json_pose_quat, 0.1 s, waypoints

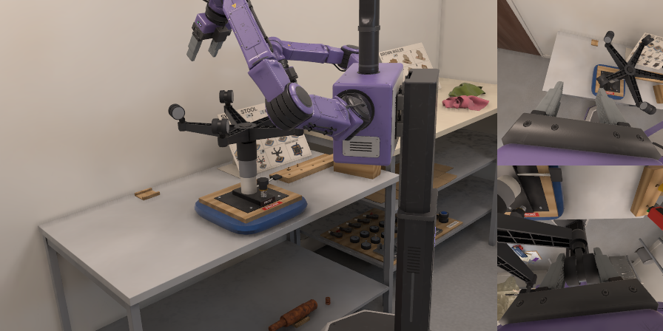R 363 -266 1090, -43 17 -89, -33 -94 -2, 51. L 449 334 1367, 54 -31 -79, -50 -87 0, 62. Base. Camera -206 1754 1600, 33 -88 -34, -94 -34 -6
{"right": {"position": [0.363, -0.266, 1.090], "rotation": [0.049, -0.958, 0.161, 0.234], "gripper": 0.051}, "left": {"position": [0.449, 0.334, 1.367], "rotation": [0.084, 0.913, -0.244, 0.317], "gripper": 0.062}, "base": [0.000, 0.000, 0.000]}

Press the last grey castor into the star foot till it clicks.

{"right": {"position": [0.375, -0.275, 1.090], "rotation": [0.041, -0.963, 0.132, 0.232], "gripper": 0.041}, "left": {"position": [0.449, 0.333, 1.368], "rotation": [0.084, 0.913, -0.245, 0.315]}}
